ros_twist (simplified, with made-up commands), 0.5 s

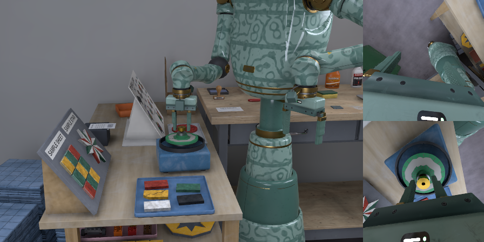R 396 -90 148, 0 0 -100, -70 71 0, 41. L 281 373 221, 0 0 -100, 0 -100 0, 110. Base. Camera 1246 1110 622, -55 -78 -29, -81 58 -1

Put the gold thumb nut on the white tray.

right_twist: {linear: {x: 0.000, y: 0.000, z: 0.000}, angular: {x: 0.00, y: 0.00, z: 0.34}}
right_gripper: {position: 0.001}
left_twist: {linear: {x: 0.000, y: 0.000, z: 0.000}, angular: {x: 0.00, y: 0.00, z: 0.00}}
left_gripper: {position: 0.110}
cmd_vel: {linear: {x: 0.000, y: 0.000}, angular: {z: 0.000}}
